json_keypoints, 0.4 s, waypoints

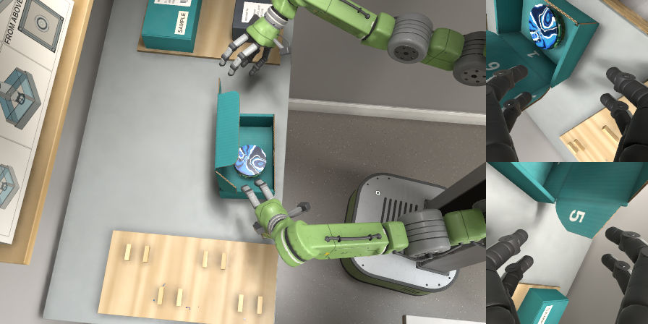R 739 -94 189, 45 60 -66, 39 54 75, 89, tips 18 -53 146, 18 53 146, -18 52 147, -18 -53 147. L 599 251 135, 42 -44 -80, -50 62 -61, 91, tips 18 53 147, 18 -53 146, -18 -53 146, -18 52 147. Base. Camera 557 551 1287, 9 -33 -94, -97 -25 0
{"right": {"points": [685.7, -166.0, 268.9, 718.1, -123.8, 148.3, 760.8, -64.9, 230.0], "thumb": [18.1, -52.8, 146.5], "index": [18.4, 52.5, 146.5], "middle": [-18.4, 52.4, 146.5], "ring": [-18.4, -52.7, 146.5]}, "left": {"points": [548.8, 304.2, 230.4, 571.3, 285.6, 101.6, 626.2, 216.9, 168.5], "thumb": [18.4, 53.3, 147.0], "index": [18.4, -53.2, 146.4], "middle": [-18.4, -53.2, 146.5], "ring": [-18.4, 52.4, 146.8]}, "base": [0.0, 0.0, 0.000]}

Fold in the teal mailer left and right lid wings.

{"right": {"points": [744.1, -130.4, 278.9, 787.2, -93.4, 159.8, 840.5, -47.3, 243.9], "thumb": [18.2, -52.6, 146.4], "index": [18.4, 52.6, 146.4], "middle": [-18.4, 52.8, 146.5], "ring": [-18.4, -53.0, 146.5]}, "left": {"points": [559.3, 286.9, 169.3, 562.2, 283.4, 37.3, 604.4, 194.2, 86.7], "thumb": [18.4, 52.6, 146.6], "index": [18.4, -53.9, 146.8], "middle": [-18.4, -53.4, 146.7], "ring": [-18.4, 52.7, 146.8]}, "base": [-0.1, 0.0, 0.000]}
